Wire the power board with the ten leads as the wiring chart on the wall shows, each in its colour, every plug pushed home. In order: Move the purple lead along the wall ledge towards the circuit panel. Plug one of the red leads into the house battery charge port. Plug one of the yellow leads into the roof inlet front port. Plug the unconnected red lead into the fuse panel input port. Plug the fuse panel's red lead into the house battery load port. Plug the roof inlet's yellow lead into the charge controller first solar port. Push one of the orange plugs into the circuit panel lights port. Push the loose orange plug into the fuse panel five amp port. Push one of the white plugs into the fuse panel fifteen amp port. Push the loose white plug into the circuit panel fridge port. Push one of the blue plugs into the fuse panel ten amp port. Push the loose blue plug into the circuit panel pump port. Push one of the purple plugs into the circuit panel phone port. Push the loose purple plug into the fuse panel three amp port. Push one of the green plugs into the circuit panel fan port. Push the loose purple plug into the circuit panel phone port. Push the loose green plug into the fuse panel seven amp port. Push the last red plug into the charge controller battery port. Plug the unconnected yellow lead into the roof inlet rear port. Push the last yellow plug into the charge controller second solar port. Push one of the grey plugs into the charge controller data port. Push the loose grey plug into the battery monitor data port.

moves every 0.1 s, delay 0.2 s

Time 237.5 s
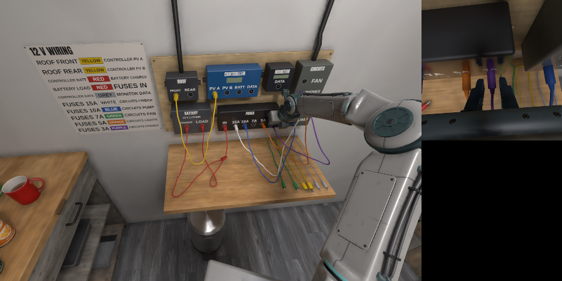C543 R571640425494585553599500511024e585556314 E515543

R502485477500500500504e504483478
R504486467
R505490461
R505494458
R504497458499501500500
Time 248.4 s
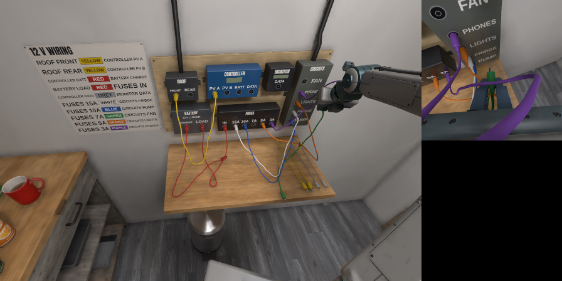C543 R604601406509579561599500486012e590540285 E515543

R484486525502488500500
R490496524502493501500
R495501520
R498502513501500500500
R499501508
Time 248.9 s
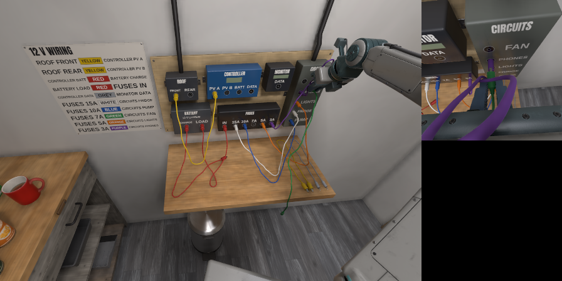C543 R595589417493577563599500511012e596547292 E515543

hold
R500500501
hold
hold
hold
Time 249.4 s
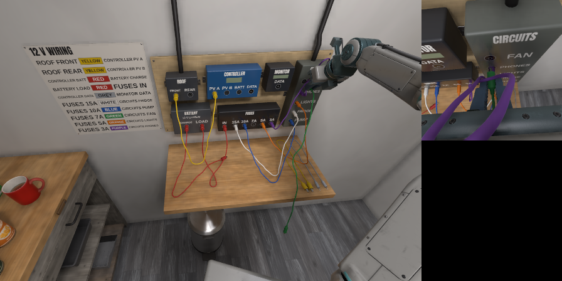C543 R594590421493577564599500511012e596549296 E515543

hold
hold
hold
hold
hold
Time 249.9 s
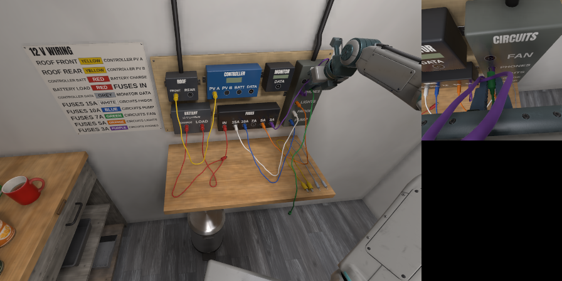C543 R594590421493577564599500511012e596549296 E515543

hold
hold
hold
hold
hold
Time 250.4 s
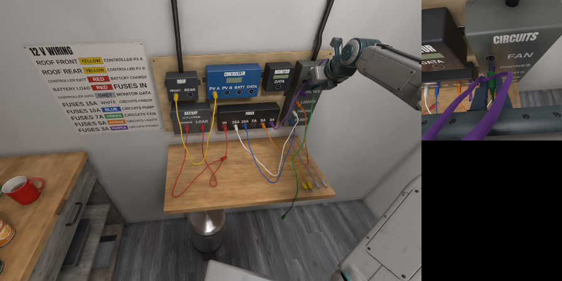C543 R594590421493577564599500511012e596549296 E515543

hold
hold
hold
hold
hold
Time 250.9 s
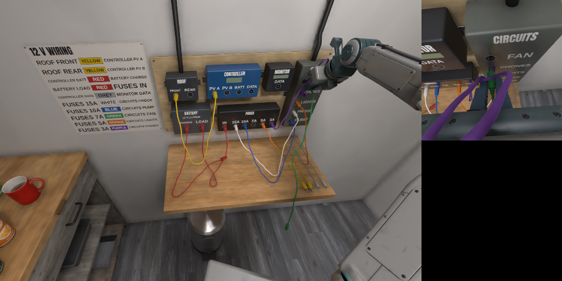C543 R594590421493577564599500511012e596549296 E515543

hold
hold
hold
hold
hold
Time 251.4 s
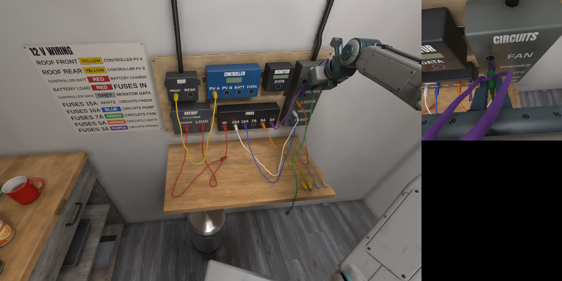C543 R594590421493577564599500511012e596549296 E515543

hold
hold
hold
hold
hold
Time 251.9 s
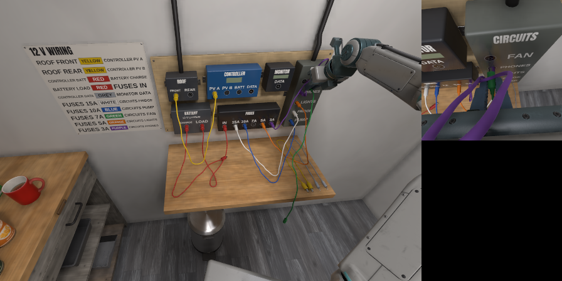C543 R594590421493577564599500511012e596549296 E515543

hold
hold
hold
hold
hold
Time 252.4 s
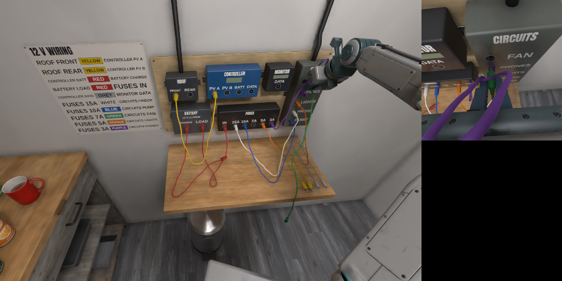C543 R594590421493577564599500511012e596549296 E515543

hold
hold
hold
hold
hold
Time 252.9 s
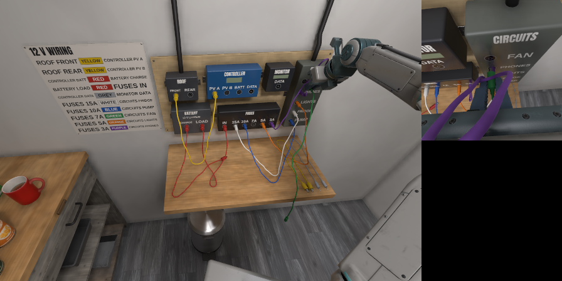C543 R594590421493577564599500511012e596549296 E515543

hold
R500498501
R500496502
R500496504
R500497505
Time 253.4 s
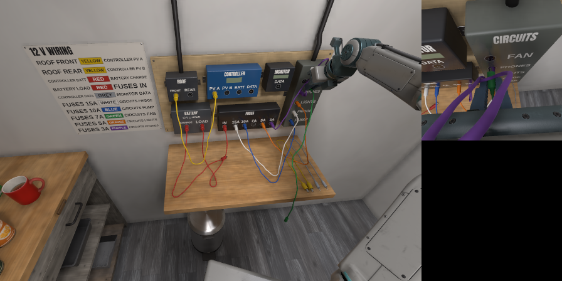C543 R594590421493577564599500511012e596549296 E515543

R500498506
R499498506
R499498507
R499498507
R499498507
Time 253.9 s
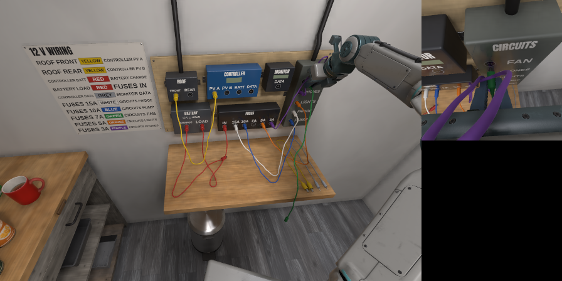C543 R594589424493577563599500511012e595551299 E515543

R498498508
R499499509502500500500
R499499509503500501500
R499499509504501501500
R499499510
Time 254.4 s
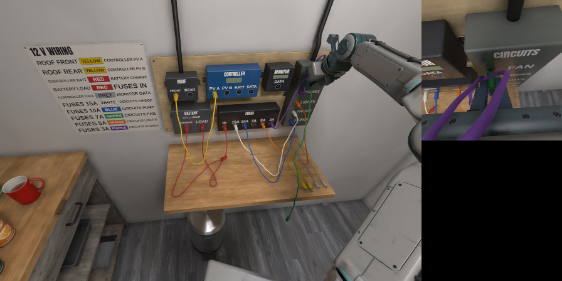C543 R594589427493577563599500512012e594552303 E515543

hold
hold
hold
hold
R500498502501500500500
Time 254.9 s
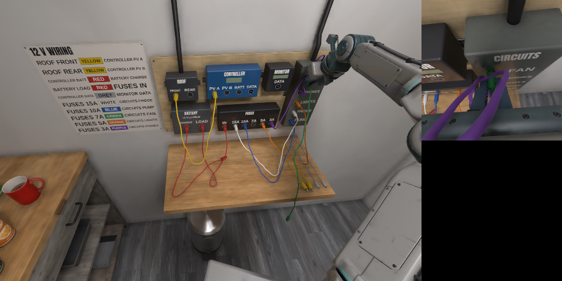C543 R594589428493576564599500511012e594553303 E515543

R500498498499500500500
R500498497
hold
hold
R499500499500500500512
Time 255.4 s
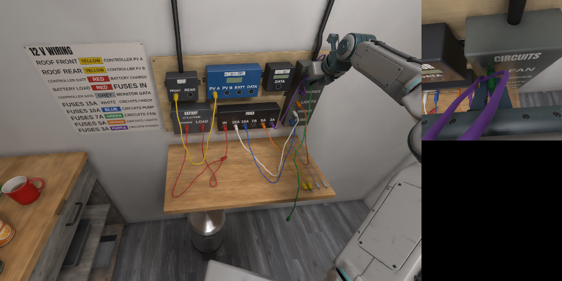C543 R594589427493577563599500511012e594552302 E515543

R500500500
R500498498
R499494495
R500491487
R501489479
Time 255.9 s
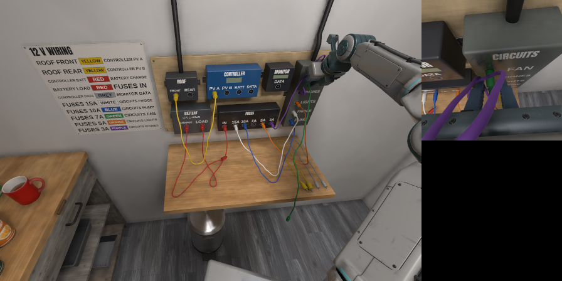C543 R594589427493577563599499511024e594552302 E515543

R502489470500500501500
R502491463499500501500e504483464
R501493456498500500500e502482460
R501497452496500500500
R499497450495500500500
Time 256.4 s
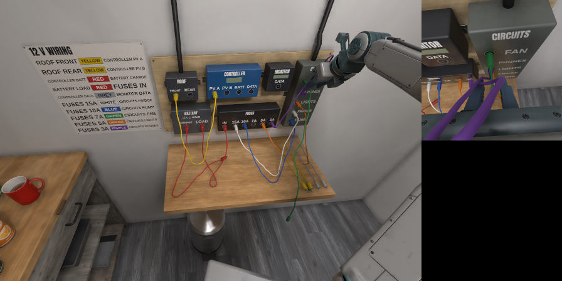C543 R595586414493578563599500511024e595545290 E515543

R498496448494500500509
R497497446495499500500
R498506444496499500500e490486456
R500519450e492490456
R499523451498500501500e491493457
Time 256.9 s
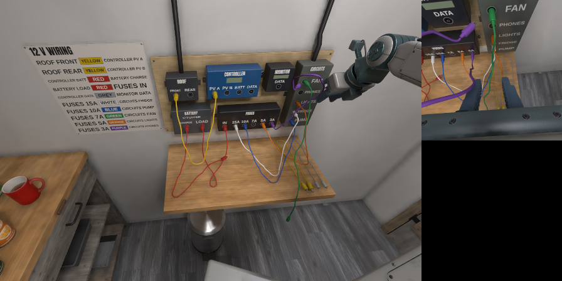C543 R595586389495584555599499511033e590535270 E515543

R498523452
R498523457
R500518468
R500511479
R499506490
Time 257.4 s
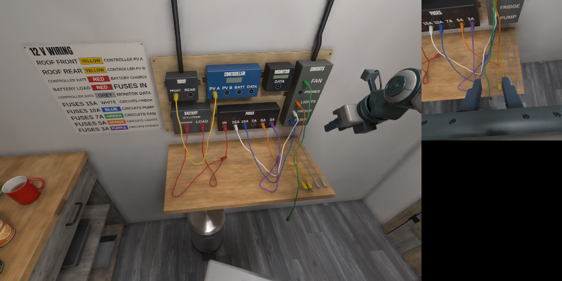C543 R594597364495585552599500511033e585531247 E515543

hold
hold
hold
hold
hold
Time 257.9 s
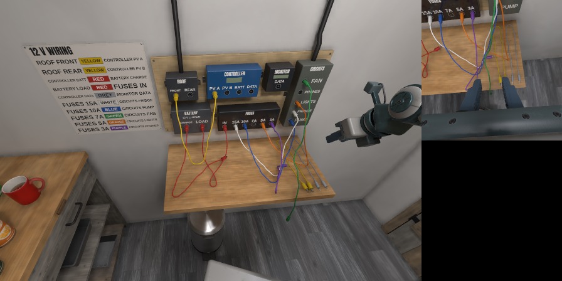C543 R594600358494585552599500511033e585532242 E515543

hold
hold
R496506500499501500496
R490515499498502500500
R481527498497505499500
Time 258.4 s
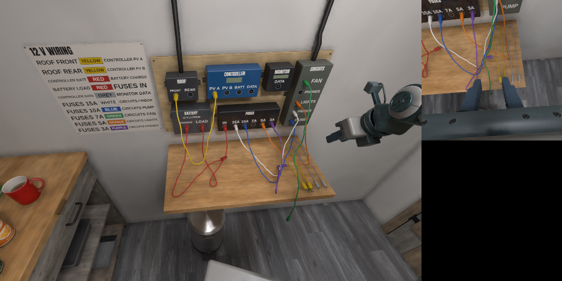C543 R594600358494585552599500511033e585532242 E515543

R473538497496507499500
R468545496496508500500
R467547496495508500500
R471543495495507500500
R475537496496506500500e481496527
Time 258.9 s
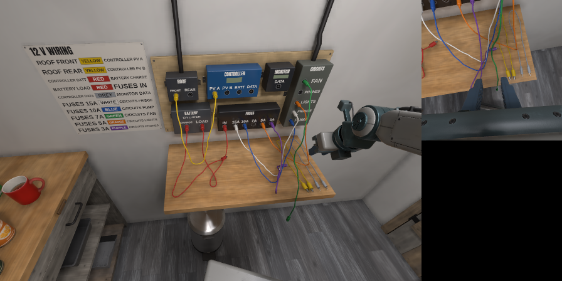C543 R583616357499588547600500501029e575527250 E515543

R478533497497506501500e494500524
R483531498497506501500e501502525
R486530500496505500500e505504526
R487530502496505500500e507507529
R492536505496507501500e513511536
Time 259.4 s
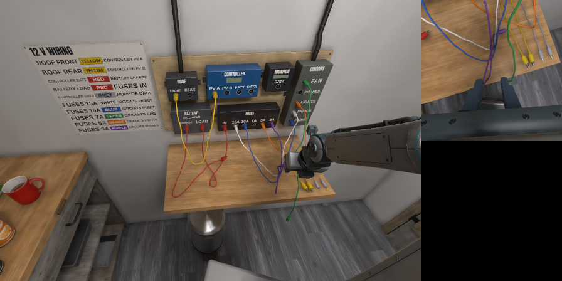C543 R570637355504591541599500489029e566525265 E515543

R498541508495508501500e515515544
R502543510495508501500e512518547
R503540510496508501500
R502531507497507501500
R502520505498504501500
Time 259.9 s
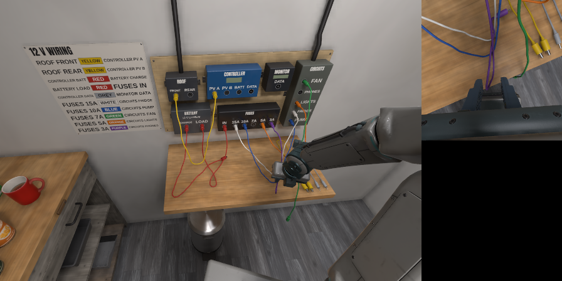C543 R567656358508594532597500477029e572532285 E515543

R501510503499502500500
hold
hold
hold
R499502498
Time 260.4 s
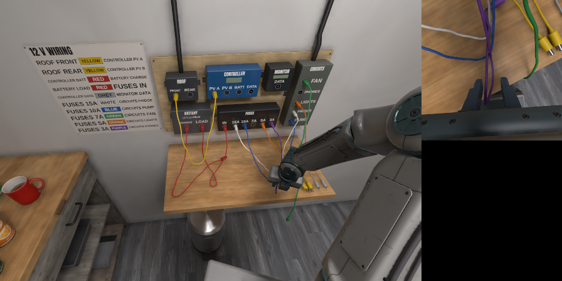C543 R568666360509595528595500470029e573537296 E515543

R497506497
R496510495
R495513494499500500492
R496513496
R499512498
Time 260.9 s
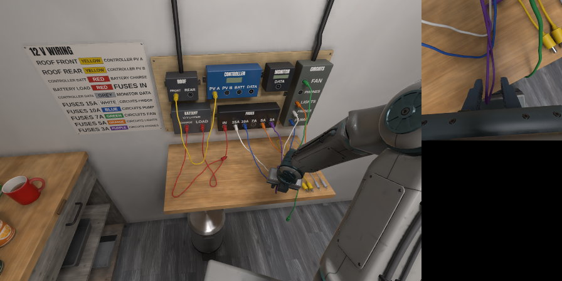C543 R567669359509595528595500470029e571537298 E515543

R500510499
R500508500
R500504500
hold
hold
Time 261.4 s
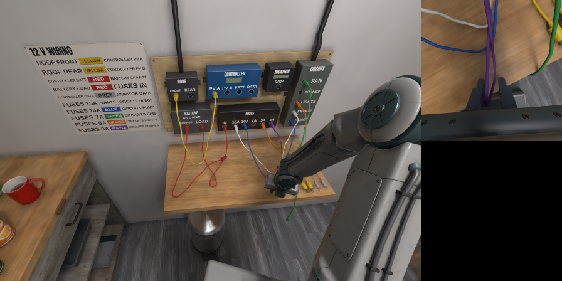C543 R566675358509596528595500470021e568540304 E515543

R500500500500500500478
hold
hold
hold
R500499500
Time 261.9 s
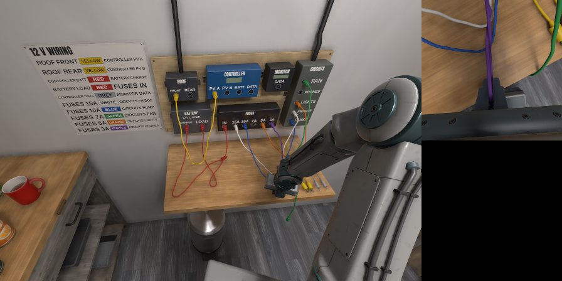C543 R566675358509596528595500470003e568540304 E515543

R500496501
R501491501
R502483502501500500500
R503477503
R503472505
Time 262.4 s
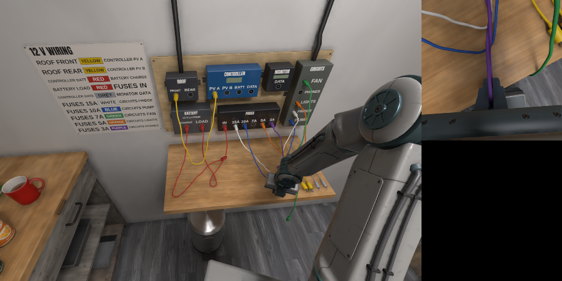C543 R566673358509596528595500470003e568539302 E515543

R504469506
R504466508
R504465510
R504463512
R504463512
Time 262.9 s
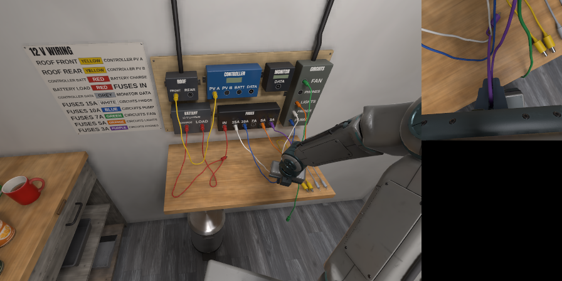C543 R568658361509595528595500470003e572534290 E515543

R504464512e503496484
R504465512
R504464511
R503463510
R502462508
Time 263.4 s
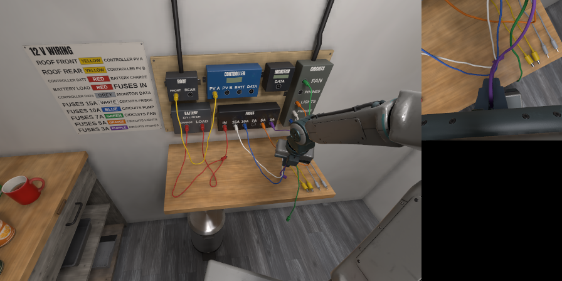C543 R570638367509596528595500470003e574531280 E515543

R501461507
R500463506
R501466506e497497493
R501475505
R501484503
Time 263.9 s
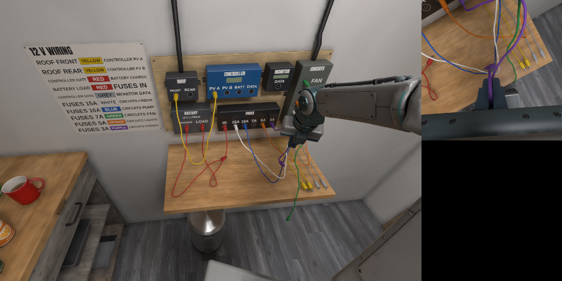C543 R571618372509595528595500470003e569528274 E515543

R500492501
hold
hold
hold
hold
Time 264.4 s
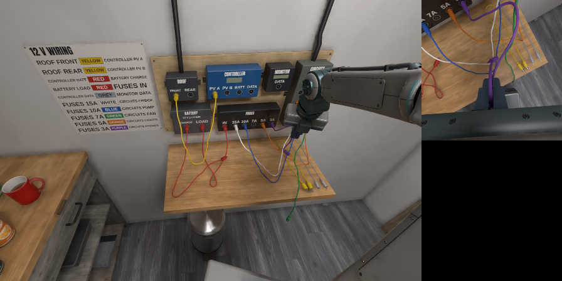C543 R571610373509596528595500470003e569527273 E515543

hold
hold
hold
hold
hold
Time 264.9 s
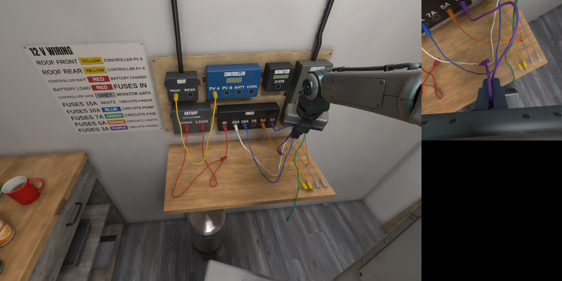C543 R571610373509596528595500470003e569527273 E515543

hold
hold
hold
hold
hold
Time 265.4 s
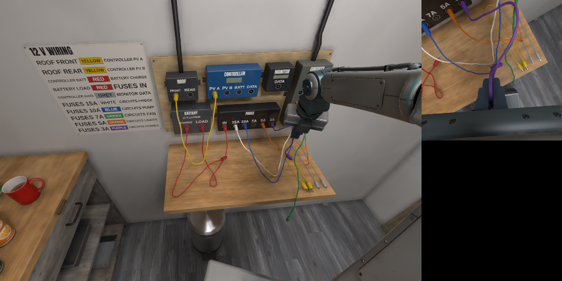C543 R571610373509596528595500470003e569527273 E515543

hold
hold
hold
hold
hold
